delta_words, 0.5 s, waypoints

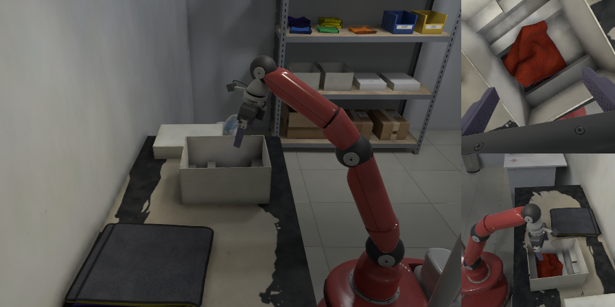R 38 502 967, -23 97 8, 34 0 94, 110. Camera 1453, 0 51 86, 100 1 0

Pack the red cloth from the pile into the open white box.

R right 20 up 29 near 8 tipaway 1 tipleft 3
